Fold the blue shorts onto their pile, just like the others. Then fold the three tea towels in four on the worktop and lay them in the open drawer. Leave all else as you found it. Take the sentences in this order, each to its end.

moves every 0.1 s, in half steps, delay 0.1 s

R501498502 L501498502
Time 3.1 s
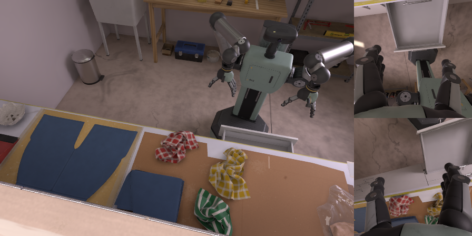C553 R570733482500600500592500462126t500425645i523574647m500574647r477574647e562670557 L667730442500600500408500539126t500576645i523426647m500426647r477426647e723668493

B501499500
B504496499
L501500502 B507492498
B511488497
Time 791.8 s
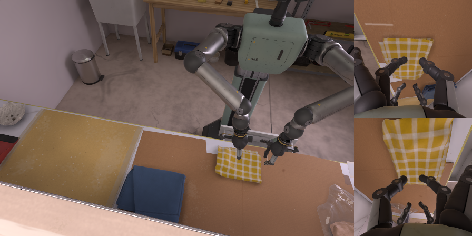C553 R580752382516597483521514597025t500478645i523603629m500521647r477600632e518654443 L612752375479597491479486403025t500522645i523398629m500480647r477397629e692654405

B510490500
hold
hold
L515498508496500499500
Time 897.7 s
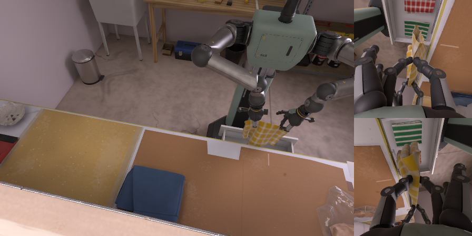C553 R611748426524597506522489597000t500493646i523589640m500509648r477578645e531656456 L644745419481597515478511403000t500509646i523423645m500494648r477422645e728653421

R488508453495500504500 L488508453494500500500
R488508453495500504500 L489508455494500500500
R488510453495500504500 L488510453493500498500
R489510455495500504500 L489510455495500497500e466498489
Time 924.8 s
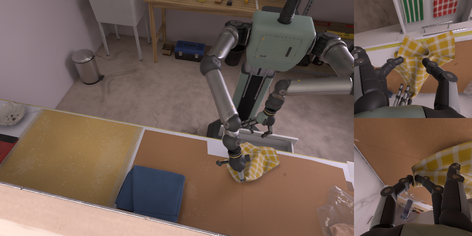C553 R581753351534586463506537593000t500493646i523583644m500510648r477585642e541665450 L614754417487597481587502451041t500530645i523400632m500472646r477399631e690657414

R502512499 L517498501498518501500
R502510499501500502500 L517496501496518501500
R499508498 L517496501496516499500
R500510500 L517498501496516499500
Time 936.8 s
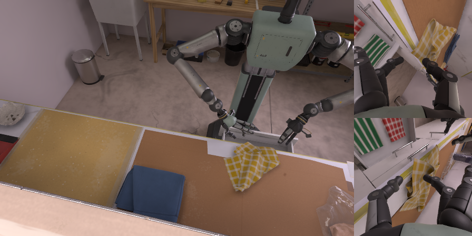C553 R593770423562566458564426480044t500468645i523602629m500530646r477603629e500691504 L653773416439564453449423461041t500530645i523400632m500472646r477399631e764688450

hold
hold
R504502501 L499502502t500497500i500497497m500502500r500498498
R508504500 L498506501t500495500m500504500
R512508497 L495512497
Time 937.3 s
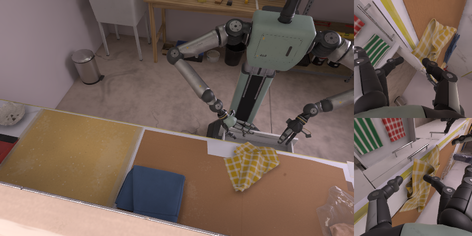C553 R593771423563566458564426480044t500468645i523602629m500530646r477603629e500691503 L653773416439564453449423461039t500529645i523401632m500473646r477399631e764688450

R515512494 L492516494t500499500m500500501r500498498
R517514495 L490516495t500494498i500498498m500509498r500499499
R519514494 L490516495t500499500i500496497m500501500r500498498
R519514494e512510476 L488514493t500498500m500503500
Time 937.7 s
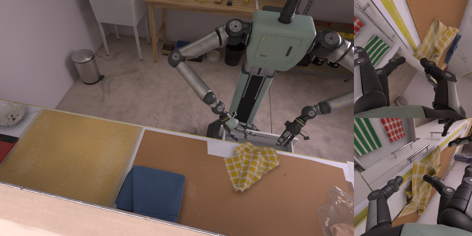C553 R597774421562566458564426480044t500468645i523602629m500530646r477603629e502694500 L651777414439564453449423461029t500524644i523402633m500478646r477400632e762690448

R519512494e512508476 L487514491t500501501m500498501r500496496
R521512492 L487512491
R521512492 L486510489
R519510494 L484508488
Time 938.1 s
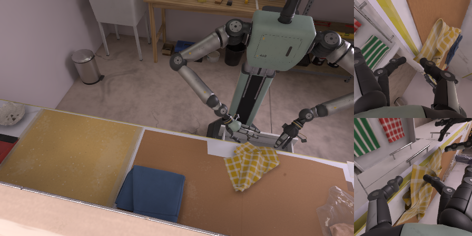C553 R602778419563566458564426480044t500468645i523602629m500530646r477603629e505697495 L647781411439564453449423461030t500525645i523398629m500477646r477400632e758693444

R520508496 L482506489
R519508494 L482504489
R515506495 L482502489
R512504497 L486500489
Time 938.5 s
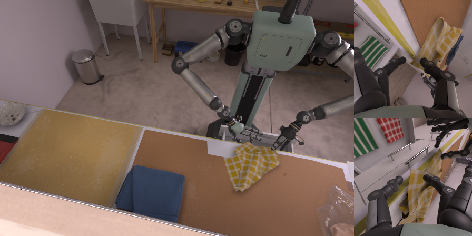C553 R605779418563566458564426480044t500468645i523602629m500530646r477603629e506699493 L644782409439564453449423461030t500525645i523397629m500477646r477400632e755694442

R510502497 L490500495
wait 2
L501498502
hold
Rt500502500m500499500 Lt500498500m500501500r500497497
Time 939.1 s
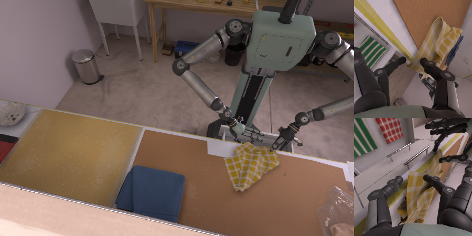C553 R607780417562566458564426480044t500468645i523602629m500530646r477603629e508700491 L642782407439564453449423461030t500525645i523397629m500477646r477400632e753695440

Rt500505500m500496500 L498500501t500495500m500504500
R501498504 L497500503t500495500
Rt500505500m500496500 L497498503t500495500m500505500r500497497
R501500502t500505500m500496500 L497496503t500495500m500505500
Rt500505500m500496500 L497494505t500495500m500506500e496494493
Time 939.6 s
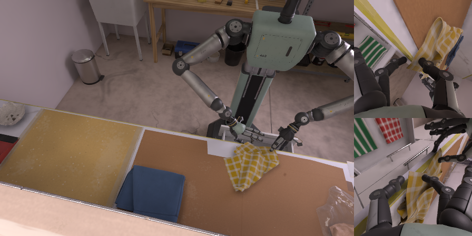C553 R607780417562566458564426480036t500473645i523602629m500527646r477603629e508700491 L642782407439564453449423461025t500521645i523397629m500479647r477401632e753695440

Rt500505500m500496500 L497494505t500494500m500506500
R501498502t500505500m500496500 L497494505t500494499m500507499
Rt500505500m500496500 L498494507t500494499m500507499
Rt500505500m500496500 L498494507t500494500m500507499
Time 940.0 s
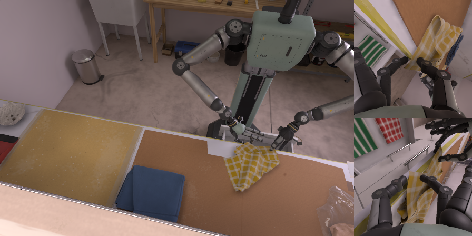C553 R607780417563566458564426480026t500478645i523602629m500522646r477603629e508700491 L641781408439564453449423461016t500516645i523397629m500483647r477401632e752694439

Rt500505500m500496500 L498494507t500495500m500506500
Rt500505500m500496500 L497494505t500495500m500505500
Rt500505500m500496500 L497496505t500495500m500506500
Rt500505500m500496500 L497496505t500494499m500507499
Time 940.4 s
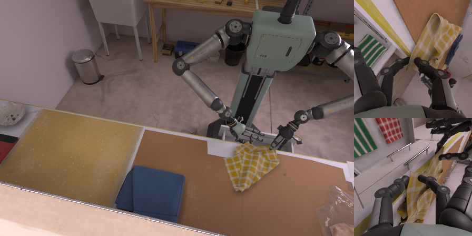C553 R607780417563566458564426480016t500484645i523602629m500518646r477603629e508700491 L641780409439564453449423461004t500511645i523397629m500489647r477401632e752694439

Rt500505500m500496500 Lt500494500m500508499
Rt500505500m500496500 Lt500498499m500509498
Rt500505500m500496500 Lm500507498
Rt500505500m500496500 L501500502t500488494i500502502m500518491r500498498
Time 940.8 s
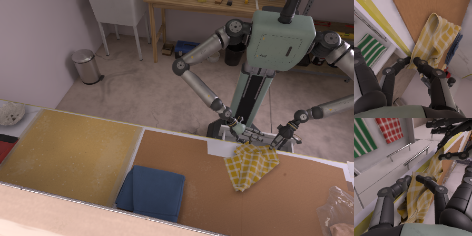C553 R607780417562566458564426480006t500489645i523602629m500513646r477603629e508700491 L640780409439564453449423461002t500510646i523397629m500490649r477401632e752694439

Rt500505500m500496500 Lt500480491i500506505m500528484r500501501
Rt500505500m500496500 Lt500485494m500521489r500505504
Rt500505500m500495500 Lt500483492i500506505m500524487r500506504
Rt500505499m500494499 Lt500481491i500506505m500528485r500506504
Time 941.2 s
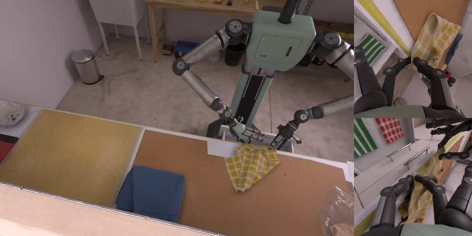C553 R607780417563566458564426480000t500493646i523602629m500511647r477603629e508700491 L640779410439564453449423461000t500509646i523402633m500492648r477405635e752694439

Rt500505499m500493499 Lt500479489i500506505m500531481r500506504
Rt500511495i500498502m500484493r500498502 Lt500477488i500507505m500534479r500507504
Rt500520489i500496504m500471484r500494505 Lt500475486m500537476r500507504
Rt500527483i500494505m500462474r500494505 Lt500474485m500538474r500506503
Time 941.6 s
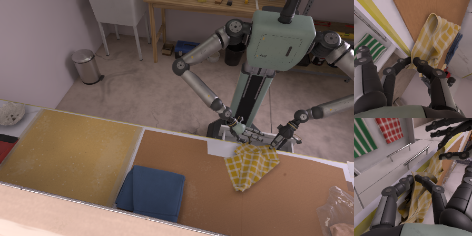C553 R607780417563566458564426480000t500494646i523602630m500510648r477602630e508700491 L640779410439564453449423461000t500508646i523410639m500492648r477413641e752694439

Ri500494505m500462475r500494505 Li500502501r500506503
Ri500494505r500494505 Li500502501r500505503
Ri500493505r500493505 Li500502501r500505502
Rt500523486r500493505 Li500503502
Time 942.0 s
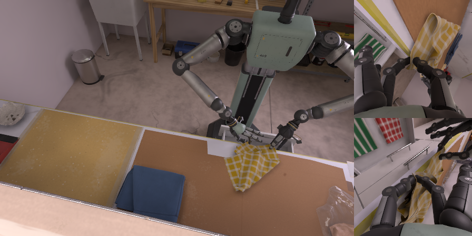C553 R607780417562566458564426480000t500497645i523595636m500509647r477594636e508700491 L640779410439564453449423461000t500508645i523413641m500492648r477419644e752694439

Ri500494504r500493504 L501500502i500504502
R499492502500498500500i500494504r500493504 L502496501
R497486503500496500500i500494504r500494503 L502490501501498498500
R495482504501494502500r500494503 L505484503503496497500i500502501
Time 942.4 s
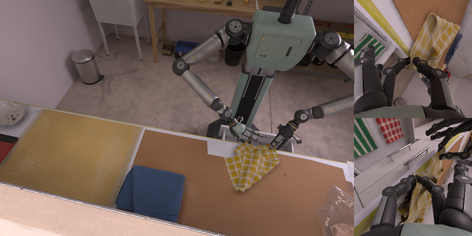C553 R607780417563566458564426480000t500497645i523588640m500509647r477587641e508700491 L641779410439564453449423461000t500508645i523417643m500492648r477422645e753694439

R495478504501494504500i500498501r500495503 L505478503503496497500t500479489i500503501m500531481r500501501
R493474504501494504500r500495502 L505474503503496497500t500486493i500504502m500523488r500502501
R493470504501492504500 L506472505503496495500t500485493m500524487
R493468506502490506500i500499500 L505468503503494495500t500487494i500503501m500521489r500501500
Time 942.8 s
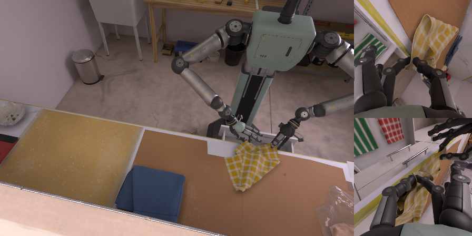C553 R605774418563568462567428483000t500497645i523584643m500509647r477579645e506695491 L642774410443567453448426457000t500508645i523420644m500492648r477423645e754690439

R491468505502488506500r500499500 L507470502503494495500
R488472503500488506500i500498501e497470488 L506470500505496496500r500499500
R490472503496488509500i500497501 L506472500506496498500
R491472505495488510500 L508472500506496500500r500499500
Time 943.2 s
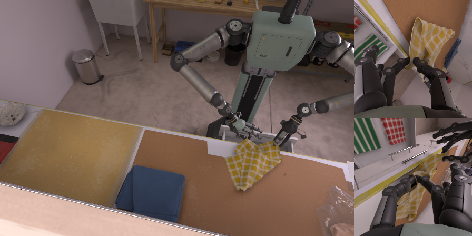C553 R603769418563570467571431488000t500497645i523583643m500509647r477578645e505691490 L643769410446570453448428454000t500508645i523423645m500492648r477424645e755687439

R490472503493488510500i500497501 L508472500506496500500
R490470503491486513500i500497501 L508472500508496500500
R490470503491486513500 L510472497508496500500
R488474501491486513500 L510472497508498500500
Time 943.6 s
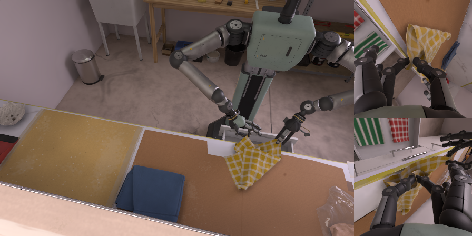C553 R601763419560574469578437498000t500497645i523579644m500509647r477577645e504686489 L645763409447572455449431448000t500508645i523423645m500492648r477423645e757682439

R488474501491486513500 L508474498508498500500
R490474501491486513500 L507476496508496500500
R490476501491484513500 L509476495508496500500e499476496
R490478501491486513500 L509476495508496498500e500474492
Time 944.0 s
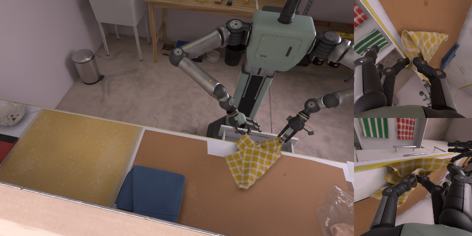C553 R598757419555578470583445511000t500497644i523578645m500509647r477577645e503681488 L647757408449575458451434443000t500508645i523423645m500492648r477423645e758678440

R492478500491486513500 L509478495508496498500e496476493
R492480502491486513500 L508480498508496500500
R490480501491486513500 L508480498508496500500
R490480501491484513500 L507480496508496500500
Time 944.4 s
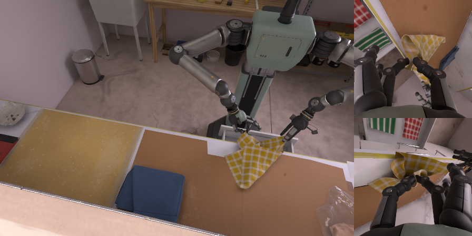C553 R596753419551581470586455524000t500497644i523578645m500509647r477577645e504677487 L649753407450578462452438438000t500508645i523423645m500492648r477423645e758673439

R492478500491484513500 L507480496508496500500
R492480500491486513500 L509480495508496500500
R492478500491486513500 L509478495506496500500
R490478501491486513500 L509478495506496500500
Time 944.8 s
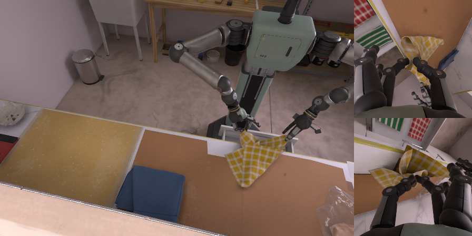C553 R594748418545584470586467537000t500497644i523578645m500509647r477577645e504672486 L651748406452580465454443432000t500508645i523423645m500492648r477423645e758669440

R490478501491486513500 L509478495508496500500
R490478501491486513500 L509476495508496498500
R489476499491486513500 L509474495508496500500
R490476501491486513500 L507476496506496500500
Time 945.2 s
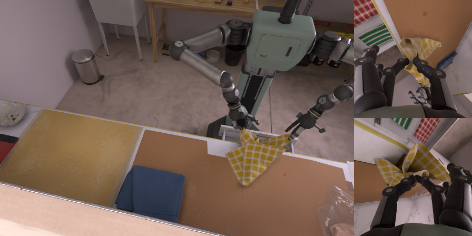C553 R592744418541586469585476547000t500498644i523578645m500509647r477577645e504669485 L653744404453582468456447428000t500508645i523423645m500492648r477423645e759667440

R490476503491486511500e502478499 L507478496504496501500
R494484502493490506500 L506484498
hold
hold
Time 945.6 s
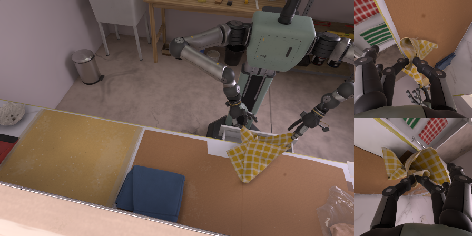C553 R590740418538587468581486556000t500498644i523578645m500509647r477577645e504665486 L654740403453583470458449425000t500508645i523423645m500492648r477423645e760665441

hold
hold
hold
L499500502
hold
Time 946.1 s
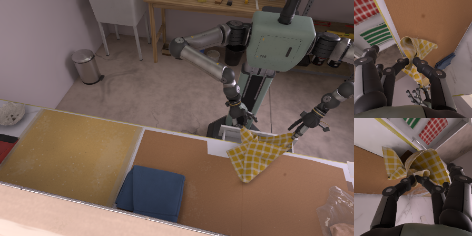C553 R590740418538587468581486556000t500498644i523578645m500509647r477577645e504665486 L654740403453583470458449425000t500508645i523423645m500492648r477423645e760665441

R499498502 L499498502
hold
hold
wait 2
R496488501495492504500 L504488499502498501500
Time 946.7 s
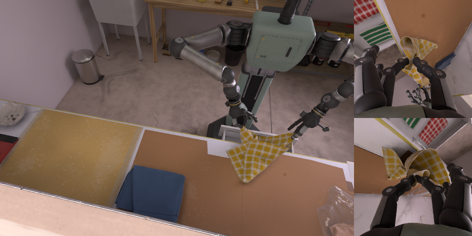C553 R590740418538587468581486556000t500498644i523578645m500509647r477577645e504665486 L654740403453583470458449425000t500508645i523423645m500492648r477423645e759665441

R490480501492486509500 L510478497504494501500
R488476501490484509500 L512476497504494501500
R490474501490484509500 L509476495502494501500
R490476501490482509500 L509476495502494501500
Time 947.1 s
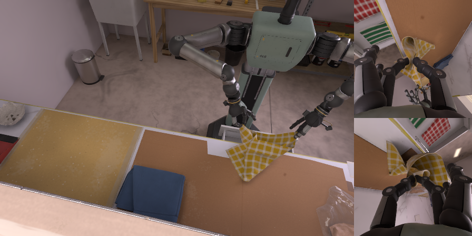C553 R587736417536587466576494565000t500498644i523578645m500509647r477577645e504663487 L656736402454584471461451422000t500508645i523423645m500492648r477423645e760664442

R489476499488482510500 L509476495504494501500e503484503
R487476500488484510500 L511476495504494501500
R487476500490484509500 L510476493502494501500
R487476500490484509500 L511476495502494501500
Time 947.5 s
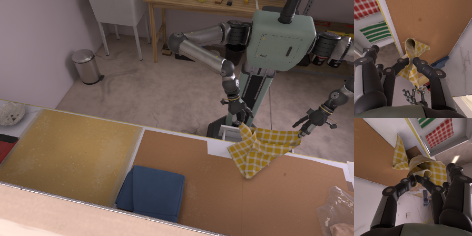C553 R585730417534587464566506575000t500498644i523578645m500509647r477577645e503660490 L658730400454584471466453419000t500508645i523423645m500492648r477423645e762661444

R487472500490484509500 L510472493504494501500
R487474500490484509500 L510472493504494501500
R487472500490484509500 L509472495502494501500
R488470501490484509500 L511472495502494501500
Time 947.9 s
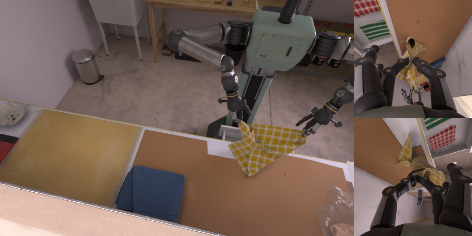C553 R582726416533586461557515581000t500498644i523578645m500509647r477577645e502658491 L660725399455584471470455416000t500508645i523423645m500492648r477423645e762660445

R488468501490484509500 L511468495504494501500
R487468500488484510500 L511466495504494501500
R489468499490484509500 L511466495502494501500
R488464501490484509500 L513464494502494501500
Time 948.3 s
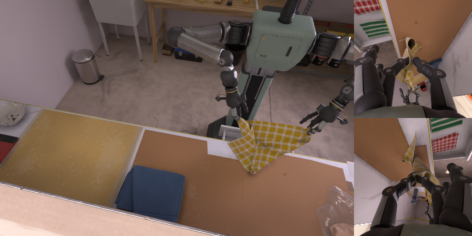C553 R579719416532585459545525586000t500498644i523578645m500509647r477577645e501656494 L663719397455585471474457414000t500508645i523423645m500492648r477423645e763658446

R488460501490484509500 L513460494502494501500
R488458503492488509500 L512460497
R488456501495490510500e502474506 L510456497500498500500
R490458501495492510500 L510456497499496498500
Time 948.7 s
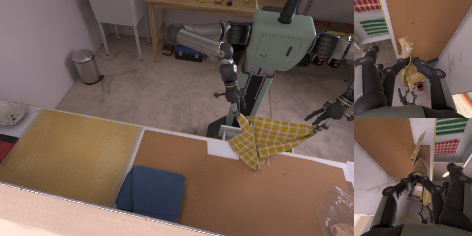C553 R577710416530585456534533588000t500498644i523578645m500509647r477577645e500653497 L665710395456585471477458412000t500508645i523423645m500492648r477423645e764656448

R492456500495492510500 L510456497
R492458502496492507500 L510456497e497478503
R492460502496494507500 L510460499499498498500
R492462502496496507500 L508462500
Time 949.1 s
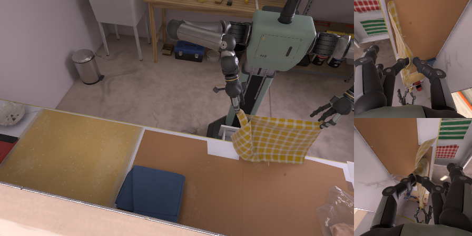C553 R574700416527585455526539589000t500498644i523578645m500509647r477577645e501647498 L668700394457585470479458412000t500508645i523423645m500492648r477423645e764651449

R494466502497496505500 L506466500500498500500
R494470502497496505500 L506472498500498500500
R494474502497496505500 L504476501
R495480504499496502500 L504478501
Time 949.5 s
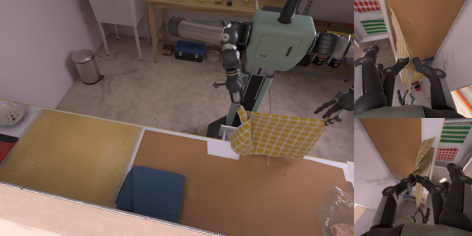C553 R573694415525585454522541588000t500498644i523578645m500509647r477577645e502645498 L669694394458585469480458412000t500508645i523423645m500492648r477423645e763650449

R497484503 L502482501
R499490502499498502500
L501496502
R501498502500500500500 L502498501500498500500
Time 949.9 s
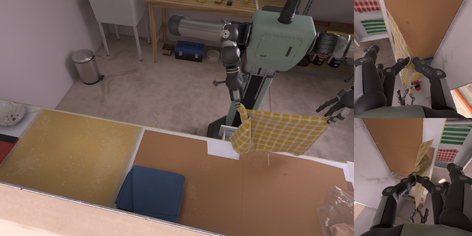C553 R573692416525585454519542589000t500498644i523578645m500509647r477577645e502643499 L669692394458585469480458412000t500508645i523423645m500492648r477423645e763649449

hold
hold
hold
hold
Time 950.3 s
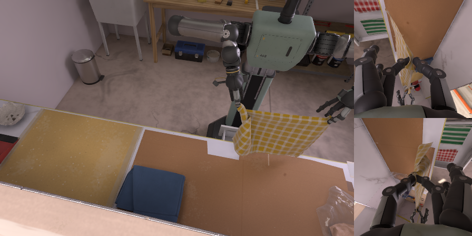C553 R573692415525585454520542589000t500498644i523578645m500509647r477577645e502643499 L670692394458585469480458411000t500508645i523423645m500492648r477423645e763649449

hold
hold
hold
hold
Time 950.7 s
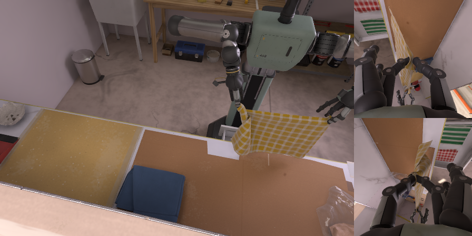C553 R573692415525585454520542589000t500498644i523578645m500509647r477577645e502643499 L670692394458585469480458411000t500508645i523423645m500492648r477423645e763649449

hold
hold
hold
hold
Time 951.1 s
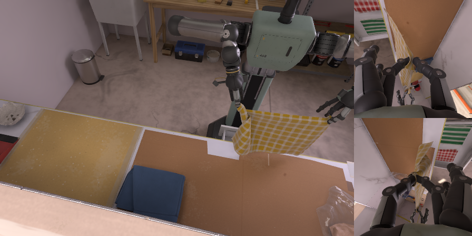C553 R573692415525585454520542589000t500498644i523578645m500509647r477577645e502643499 L670692394458585469480458411000t500508645i523423645m500492648r477423645e763649449

hold
hold
hold
hold
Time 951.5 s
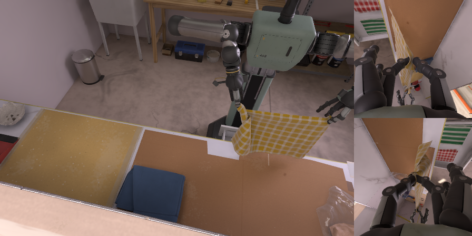C553 R573692415525585454520542589000t500498644i523578645m500509647r477577645e502643499 L670692394458585469480458411000t500508645i523423645m500492648r477423645e763649449

hold
hold
hold
hold
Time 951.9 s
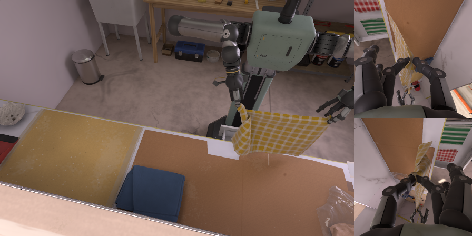C553 R573692415525585454520542589000t500498644i523578645m500509647r477577645e502643499 L670692394458585469480458411000t500508645i523423645m500492648r477423645e763649449

hold
hold
hold
hold
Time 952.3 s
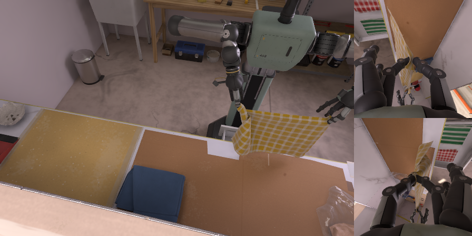C553 R573692415525585454520542589000t500498644i523578645m500509647r477577645e502643499 L670692394458585469480458411000t500508645i523423645m500492648r477423645e763649449

hold
hold
hold
hold
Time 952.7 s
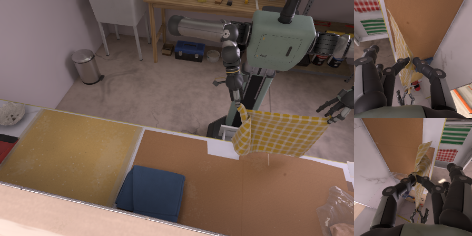C553 R573692415525585454520542589000t500498644i523578645m500509647r477577645e502643499 L670692394458585469480458411000t500508645i523423645m500492648r477423645e763649449

hold
hold
R500498506501502502500 L502498506
R501498512503502503500 L503498510502502501500
R503496516504502505500e508480498 L505496515507502502500
